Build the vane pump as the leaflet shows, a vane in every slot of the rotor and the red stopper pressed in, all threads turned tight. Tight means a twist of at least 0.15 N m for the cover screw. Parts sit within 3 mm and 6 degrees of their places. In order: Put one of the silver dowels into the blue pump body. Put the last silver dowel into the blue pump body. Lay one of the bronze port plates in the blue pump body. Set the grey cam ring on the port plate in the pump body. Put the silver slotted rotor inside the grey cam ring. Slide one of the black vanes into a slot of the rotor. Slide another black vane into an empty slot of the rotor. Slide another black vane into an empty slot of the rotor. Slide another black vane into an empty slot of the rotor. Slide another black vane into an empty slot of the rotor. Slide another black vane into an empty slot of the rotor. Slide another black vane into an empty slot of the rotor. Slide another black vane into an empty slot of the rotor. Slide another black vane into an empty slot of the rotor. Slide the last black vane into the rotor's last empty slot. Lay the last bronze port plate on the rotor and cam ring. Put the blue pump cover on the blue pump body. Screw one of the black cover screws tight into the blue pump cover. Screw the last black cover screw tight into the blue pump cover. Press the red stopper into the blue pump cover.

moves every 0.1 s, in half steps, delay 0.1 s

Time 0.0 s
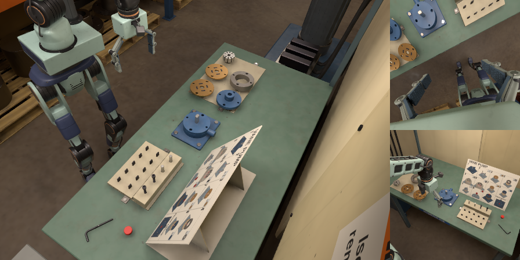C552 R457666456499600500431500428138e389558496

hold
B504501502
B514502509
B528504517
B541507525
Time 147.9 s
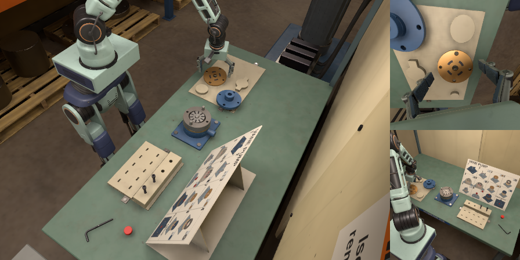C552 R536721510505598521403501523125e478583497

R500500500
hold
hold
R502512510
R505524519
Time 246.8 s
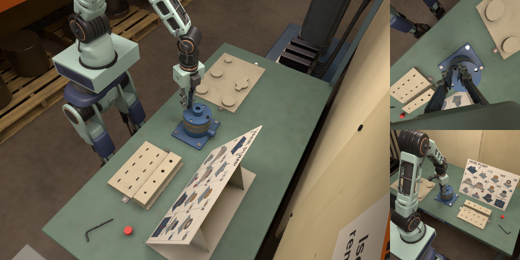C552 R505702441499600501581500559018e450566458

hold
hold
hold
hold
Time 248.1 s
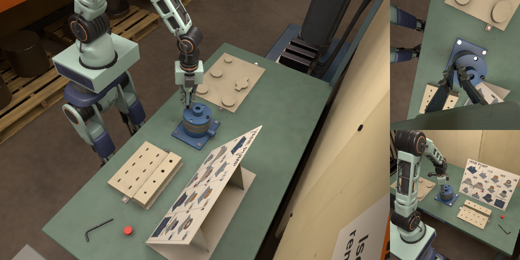C552 R505702441499600500599501488011e452566463

R500500500500604500500
R500500500500606500500
R500500500500606500500e512502526
R500500500500604500500
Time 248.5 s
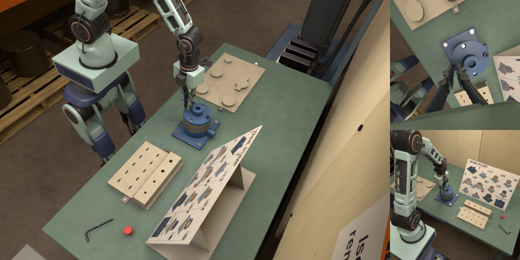C552 R505703441499600500568501427011e453566466

R500500500500604500500
R500500500500606500500
R500500500500606500500
R500500500500604500500
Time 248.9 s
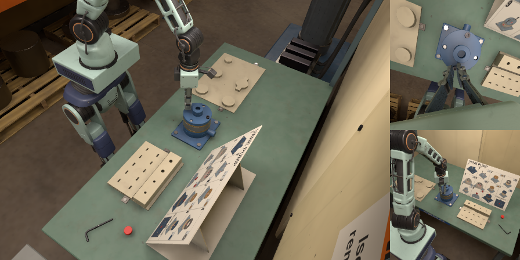C552 R505703441499600500486500401011e456566472

R500500500500606500500
R500500500500604500500
R500500500500604500500e515506529
R500500500500606500500
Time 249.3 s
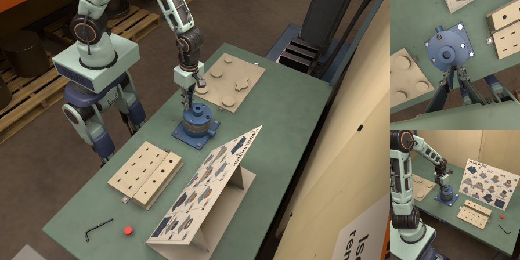C552 R505703441499600500419499442011e459567477

R500500500500606500500
R500500500500604500500
R500500500500606500500
R500500500500606500500
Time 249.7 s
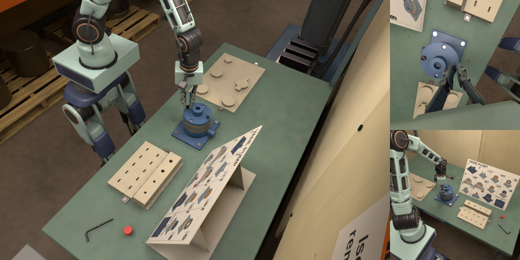C552 R505703441499600500400499508011e461568481

R500500500500606500500
R500500500500606500500e521516539
R500500500500604500500
R500500500499602503500
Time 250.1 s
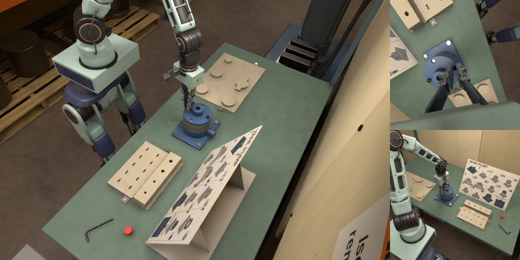C552 R504703441499600501436499577011e464570488

R500500500499586503500
R500500500500564500510
R500500500500534500507
hold
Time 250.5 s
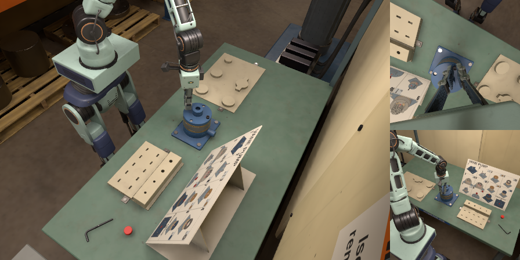C552 R505703441499600501488499599013e468573494

hold
R498500501500496500500
R498500501500476500500
R500500500500450500500
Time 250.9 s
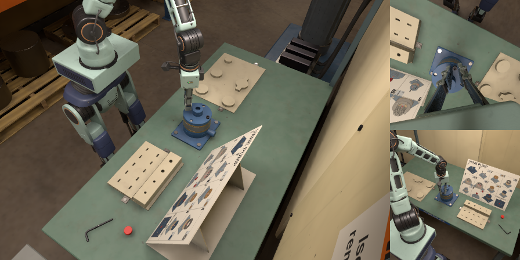C552 R504703441499600501487499599018e468574495

R500500500500424500500
R500500500500404500500
R500500500500394500500
R500500500499394498500
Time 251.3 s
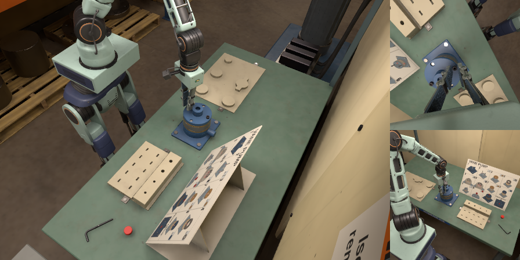C552 R504703441498600500425499566018e464570488

R500500500500394500500
R500500500500394500500
R502500499502396499500
R500500500502394499500
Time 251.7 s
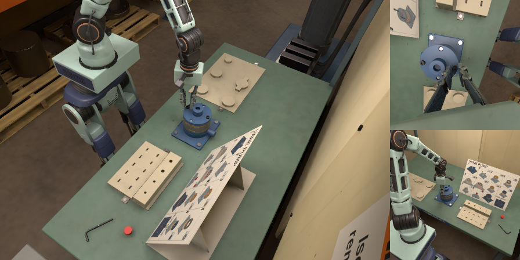C552 R505703441499600500400499502018e461568482

R500498500500394500500
R500498500500394500500
R500500500500396500500e491498482
R500500500500396500500
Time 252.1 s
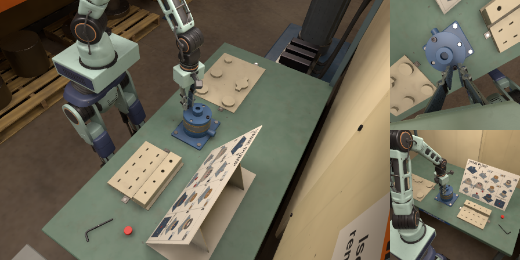C552 R505703441499600500428500430018e458567476

R500500500500394500500
R500500500500396500500
R500500500500394500500
R500500500500394500500
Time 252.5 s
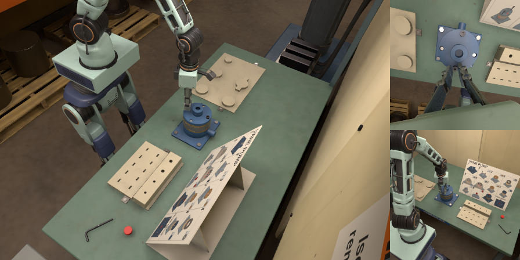C552 R505703441499600500510500400018e456566470

R500500500500394500500
R500500500500396500500
R500500500500394500500
R500500500500394500500
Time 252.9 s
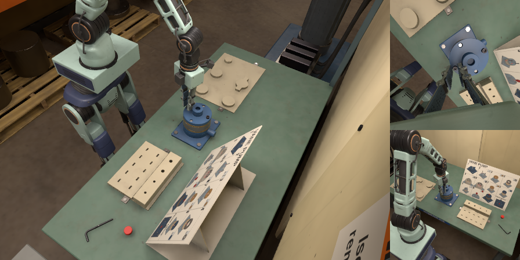C552 R505703441499600500578501438018e453566466

R500500500500394500500
R500500500501396502500
R500500500501396502500e496502484
R500500500500396500500
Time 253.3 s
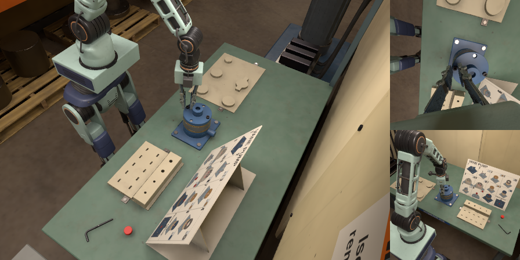C552 R505703441498600500599502513018e452566461

R498500501502414499500
R497500499502436499500
R502500499500466500500
hold
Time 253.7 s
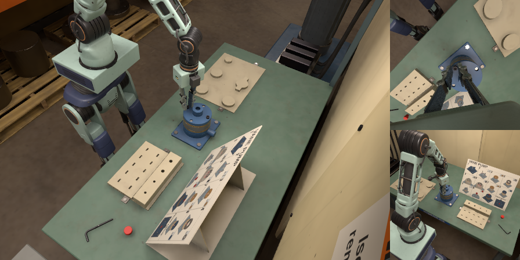C552 R505703441499600500581501558018e450566458

R501500502500498500500
R498502501500500500482
hold
R500500500
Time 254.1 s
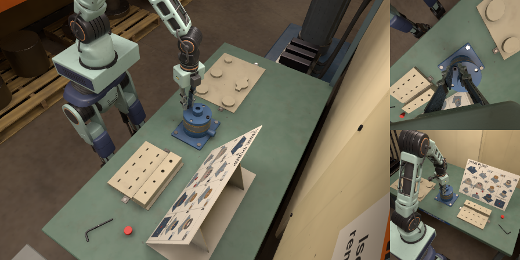C552 R505703441499600500581501559014e450566458

hold
hold
hold
hold
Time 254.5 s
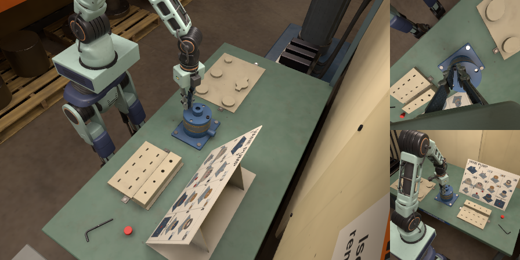C552 R505703442499600500581501559011e450566458

hold
R500498500500524500500
R500498500500552500500
R500498500500578500500
R499498498500596500500
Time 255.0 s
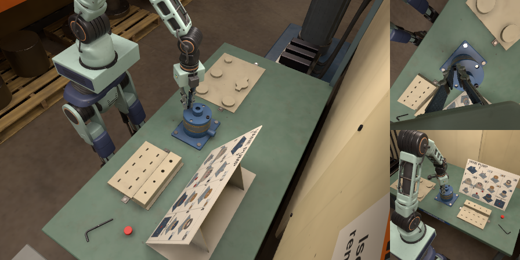C552 R505703442499600501596501527011e451566460

R499498498500606500500
R499498498500606500500
R499498498498604501500
R499498498498606501500
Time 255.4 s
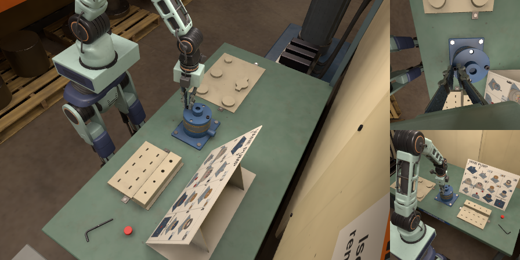C552 R505703441499600501587501451011e453566464

R499498498498606501500e513500529
R497498499500606500500
R497498499500606500500
R497498499498606501500
